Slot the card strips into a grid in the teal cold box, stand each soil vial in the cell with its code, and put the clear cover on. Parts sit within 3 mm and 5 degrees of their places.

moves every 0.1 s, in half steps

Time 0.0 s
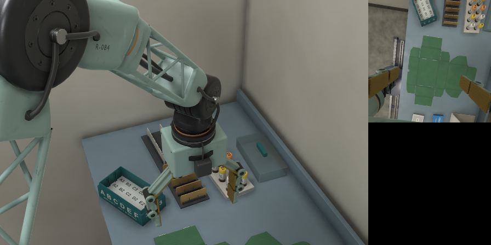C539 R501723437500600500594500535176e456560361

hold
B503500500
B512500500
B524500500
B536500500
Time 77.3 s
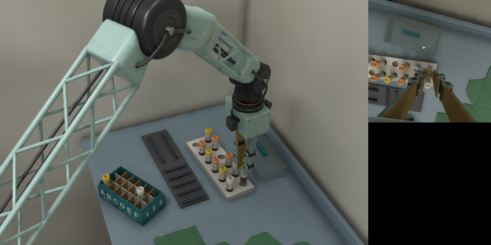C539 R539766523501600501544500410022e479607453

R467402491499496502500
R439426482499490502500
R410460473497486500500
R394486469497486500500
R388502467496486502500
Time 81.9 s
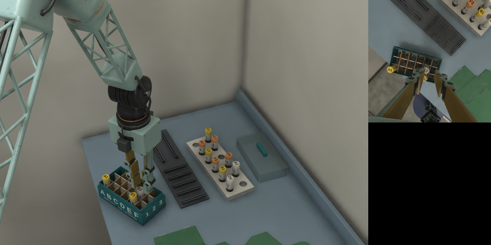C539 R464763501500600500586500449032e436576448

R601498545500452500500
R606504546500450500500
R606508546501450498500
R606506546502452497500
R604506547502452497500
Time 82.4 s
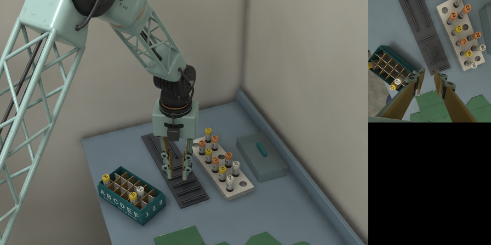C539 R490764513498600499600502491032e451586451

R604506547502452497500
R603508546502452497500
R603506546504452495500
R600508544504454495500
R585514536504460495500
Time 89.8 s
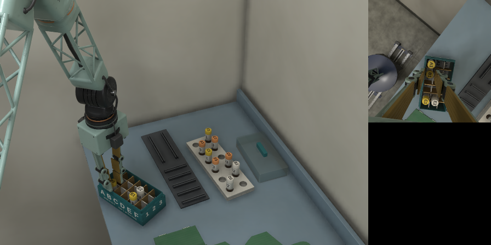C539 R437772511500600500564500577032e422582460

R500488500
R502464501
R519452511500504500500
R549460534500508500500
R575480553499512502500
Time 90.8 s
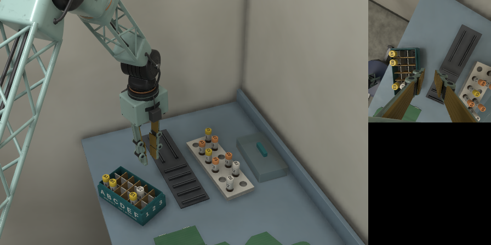C539 R467763532499600499577502564032e437588461

R591506565502516497500
R594506565502516497500
R592506563502516497500
R591506565504516495500
R591506565504514495500
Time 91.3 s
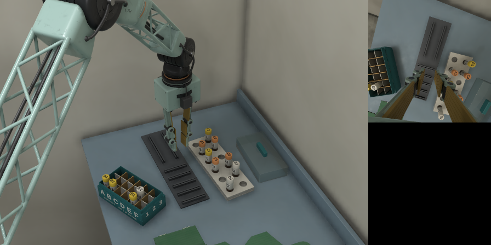C539 R490764548499600498585502553032e449602469

R590506564504514495500
R582512558504514498500
R567518547504512498500
R543524532504508495500
R521524515504504495500
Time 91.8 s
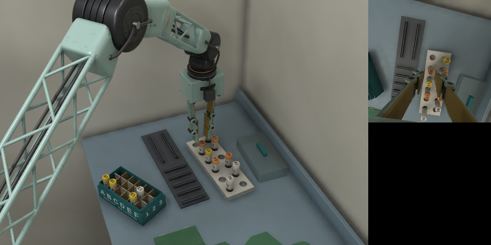C539 R507768560499600498590502544032e460618475

R505520504
hold
hold
hold
hold
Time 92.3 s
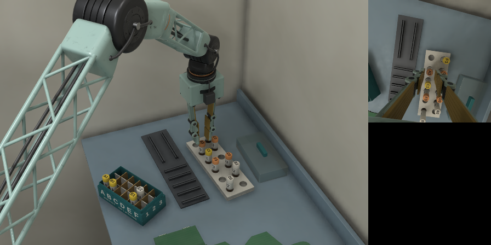C539 R507770560500600500590500544032e460618476

hold
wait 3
R500516500
R502530501
R502534501
R500522500
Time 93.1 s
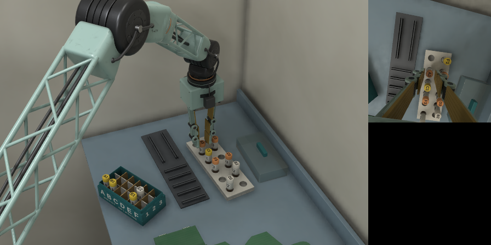C539 R507775560500600500590500544032e461621477

R498510499
hold
R500500500
hold
R500500500500500500487
R500500500
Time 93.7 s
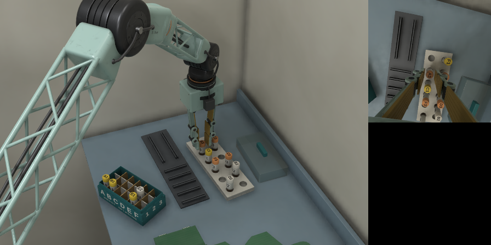C539 R507776560500600500590500544032e461622477

hold
hold
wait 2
R500496500500500500496
R500476500
R500448500
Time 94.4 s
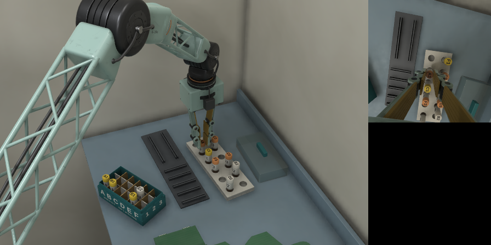C539 R507774560500600500590500544022e460621477

R500416500
R496400499
R474402488499496502500
R449422475499490502500
R421458462497486500500
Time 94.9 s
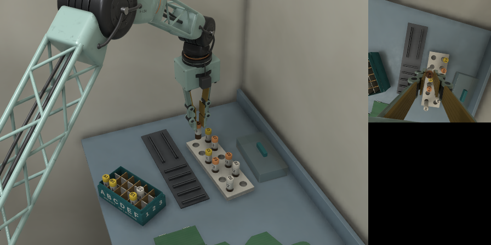C539 R502752558500600501588499547022e454605469

R403486453497482500500
R395502450497482500500
R396502448496482502500
R396502448498482503500
R397504451496480505500
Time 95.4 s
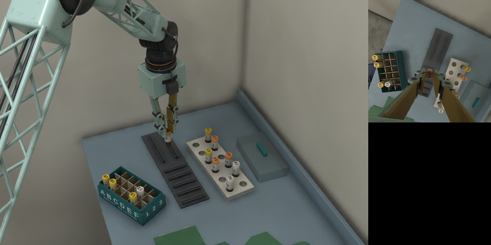C539 R476751545502600502580498560022e439589462

R398502450498480503500
R397502451496482502500
R398502450496482502500
R401502452496482502500
R415504457496484505500
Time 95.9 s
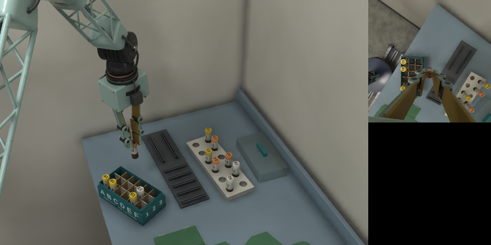C539 R450751532502600501568498573022e424579456

R432508467496488505500
R460516483
R483520493498498503500
hold
R500504500
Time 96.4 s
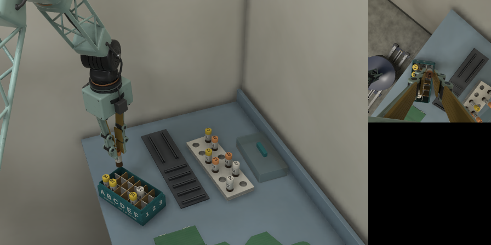C539 R441754527500600500564500577022e420578456

hold
hold
R500518500
R500538500
R500552503
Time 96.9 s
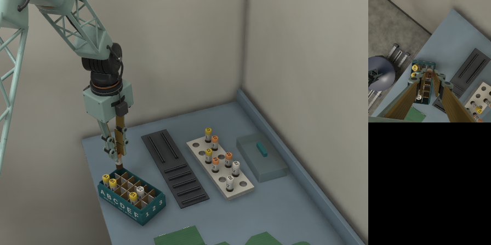C539 R441758527500600500564500577022e421580458

R500552500
R500552500
R500548500
R500534500
R500522500
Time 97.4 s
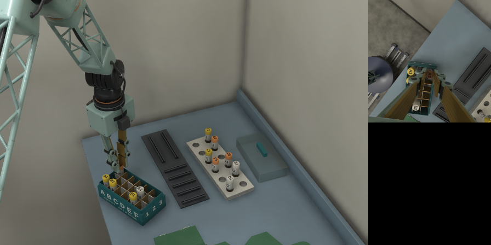C539 R441770528500600500564500577022e423587465

hold
hold
R500502500
hold
R500502500500500500510
hold
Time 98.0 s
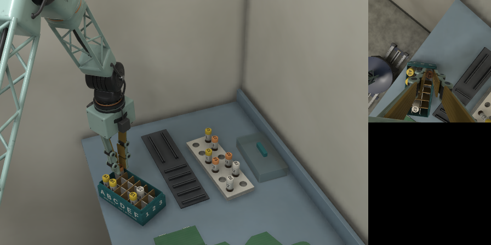C539 R441771528500600500564500577023e423588466

hold
hold
R500496500
R500474500
R506454505
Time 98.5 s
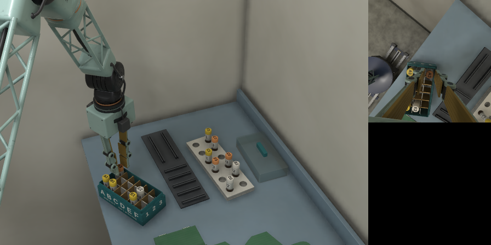C539 R441770528500600500564500577032e423587465

R535452523500506500500
R567470544500510500500
R589492558499514502500
R594500562500516500500
R595506563500516500500
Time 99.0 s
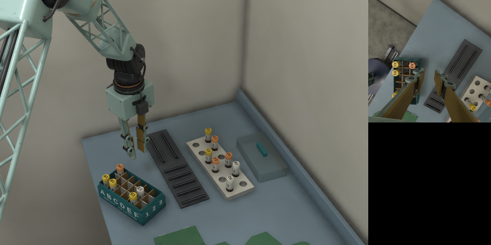C539 R457763539499600500571501571032e431590465

R594506562501516498500
R596506561502516497500
R595506563502516497500
R597506564502516497500
R595506563502516497500
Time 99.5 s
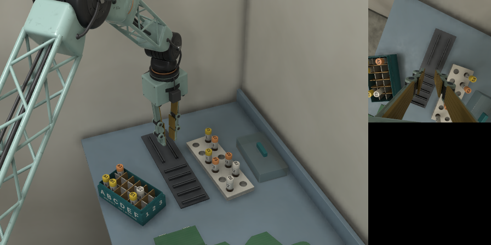C539 R481764555498600498580502560032e445604473

R594506562505514496500
R595506563505514496500
R595506563504516495500
R589508561502516497500
R576514551504512495500
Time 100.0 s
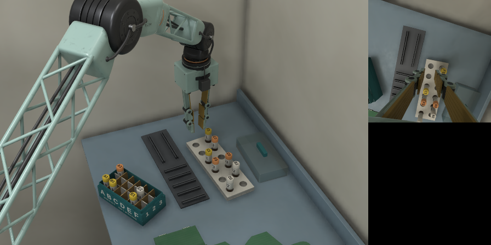C539 R505764571499600498588502548032e458624480

R562522541505510496500
R535524523
R514524511
R503516502502500497500
hold
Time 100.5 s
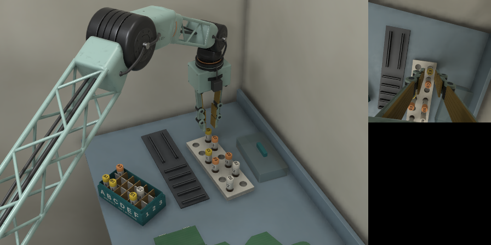C539 R513770576499600500590501544032e463634483

hold
hold
R498516499
R500532500
R500536500
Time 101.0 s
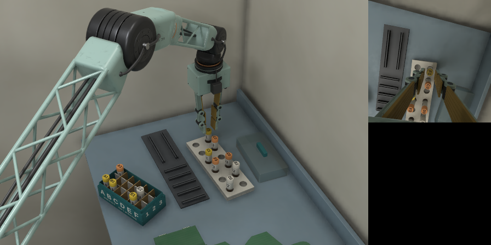C539 R513773576500600500590500544032e463635484

R500524500
R500510500
hold
R500500500
hold
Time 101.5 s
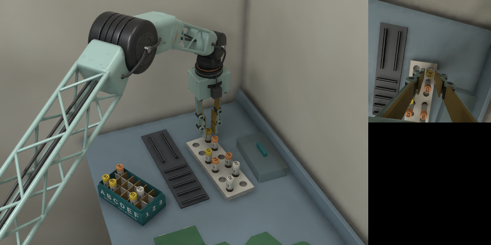C539 R513776576500600500590500544032e463637484

R500498500500500500487
hold
R500500500
hold
R500496500
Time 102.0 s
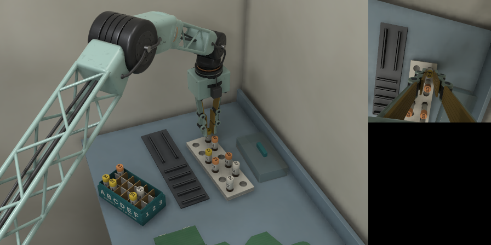C539 R513776576500600500590500544022e463637484

R500474500500500500496
R500446500
R500414500
R498400496
R483404475499496502500
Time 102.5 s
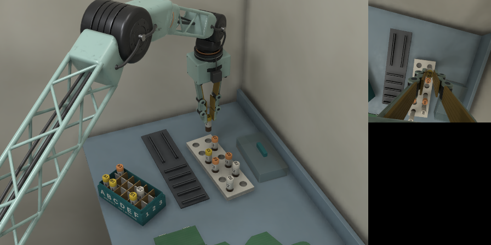C539 R513758576500600501590499544022e461628481

R466424448499492502500
R450458423499490502500
R442484407497488500500
R438500402496486502500
R438502402496486502500
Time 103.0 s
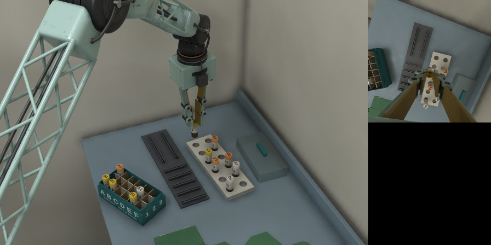C539 R500750554501600502584498554022e453602467

R438500402496486502500
R437502401493486502500
R435500402493486502500
R437502404495486504500
R438502402495486504500
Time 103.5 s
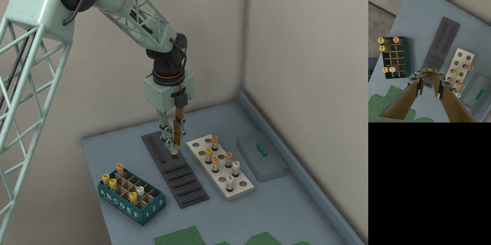C539 R483751529501600502577498564022e444584454

R438502402495486504500
R437502404496486502500
R440502403496486502500
R440502403496486502500
R442502407495486504500
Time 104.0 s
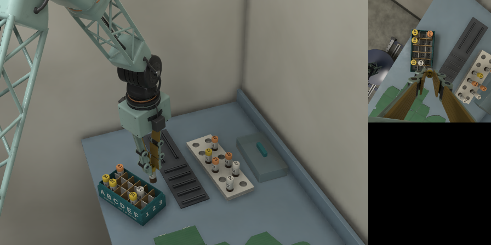C539 R468751503501600502568497573022e436572441

R448504419495488504500
R460508436495492504500
R476514462496494502500
R491518486
R498514499
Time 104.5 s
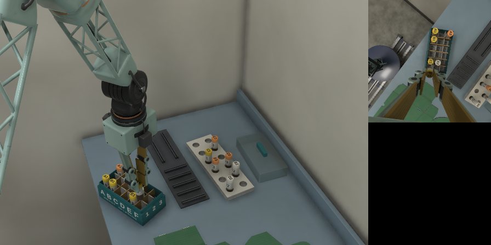C539 R460754492500600501564499577022e433567437

hold
hold
hold
R500518500
R500538500
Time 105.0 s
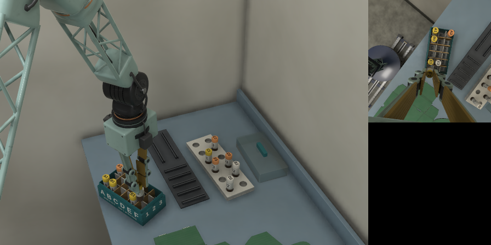C539 R460756492500600500564500577022e434569438

R500552500
R500552500
R500550500
R500548500500500500500
R498534499
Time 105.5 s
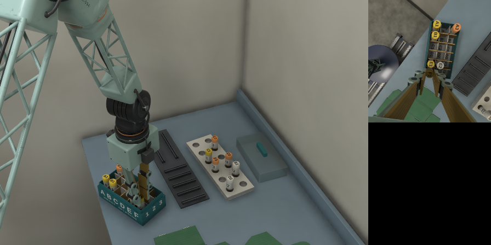C539 R460770492500600500564500577022e438577448

R500522500
hold
R500504500
hold
hold
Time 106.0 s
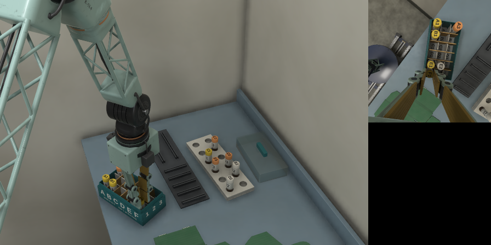C539 R460771492500600500564500577022e439579449

R500502500500500500510
hold
hold
hold
R500486500
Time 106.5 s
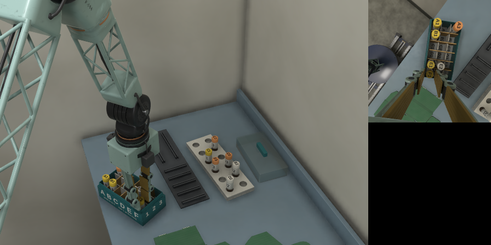C539 R460772492500600500564500577032e439579450

R500464500
R520452507500504500500
R555460520500510500500
R585480533499514502500
R600494537499518502500
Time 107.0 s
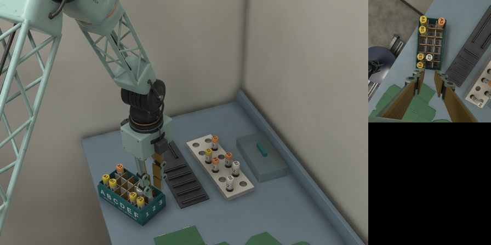C539 R472763496499600500569500572032e442576444

R603504539500518500500
R605506540500518497500
R603506539501518496500
R603506539502518497500
R605506540502518497500
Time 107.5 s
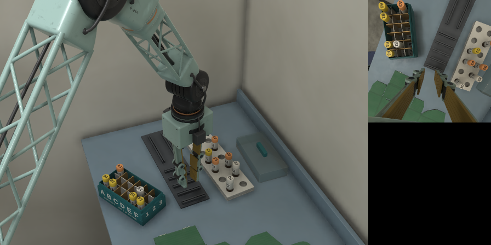C539 R499764506498600499580502560032e457585447

R606508538501518496500
R601506538501518496500
R601506538502518497500
R591510535502516497500
R574518527504514495500
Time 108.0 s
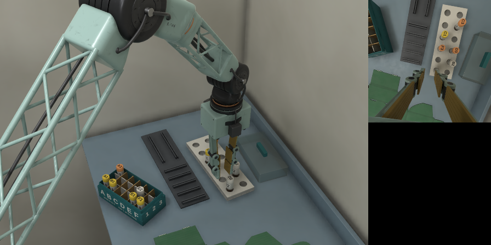C539 R524766516498600499588503547032e471598451

R549524518
R523524509502504494500
R508518503
hold
R498502499501500498500
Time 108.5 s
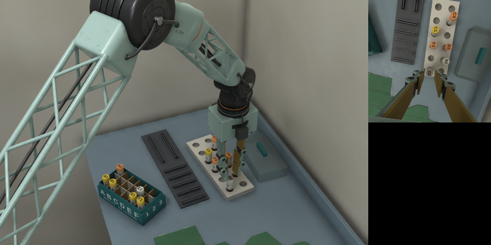C539 R528770518500600500590500544032e474603453

hold
R500500500
R500510500
R500524500
R500534500
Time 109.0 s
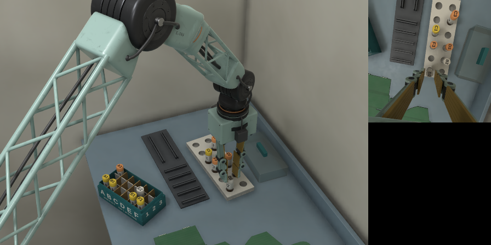C539 R528773518500600500590500544032e475604454

R500530500
R498516499
hold
R500500500
hold
hold
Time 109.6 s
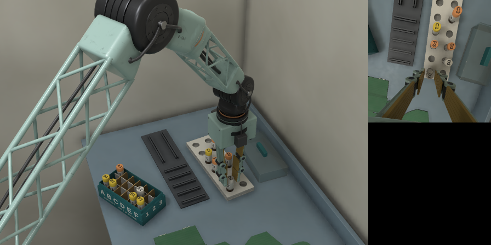C539 R528776518500600500590500544032e476606455

R500500500500500500487
hold
hold
hold
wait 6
R500486500500500500496
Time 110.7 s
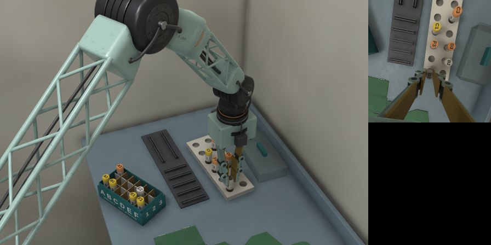C539 R528776518500600500590500544022e476606455

R500462500
R500428500
R500404500
R482400497499498502500
R455412494499492502500
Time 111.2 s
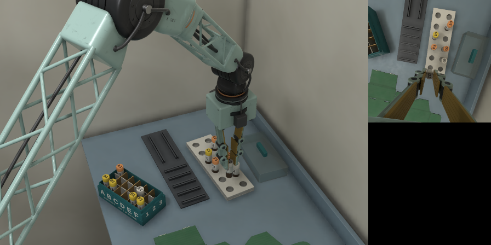C539 R526755517500600501589499545022e470595449

R423442490499488502500
R398474487497484500500
R388498487497482500500
R383504486498482503500
R385502484498482503500
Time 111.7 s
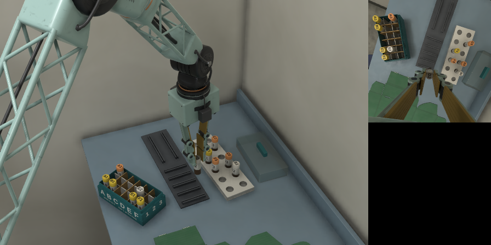C539 R499751514502600501582498558022e454582445

R385502484499482504500
R383502486499480504500
R385502484498482503500
R385502484496482505500
R386502486498482503500
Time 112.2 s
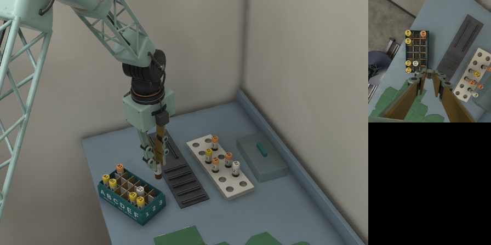C539 R469751510502600500571498571022e437574444

R398504487499484504500
R411506489499486504500
R439512492498490506500
R468518496
R491518498499498504500
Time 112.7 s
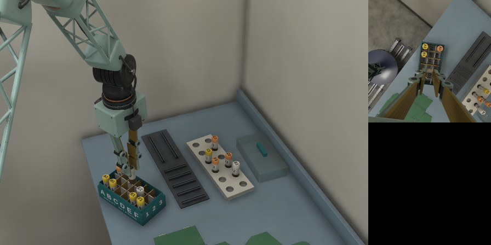C539 R453754508501600500564500577022e427571445

R500510500
hold
hold
R500518500
R502536501
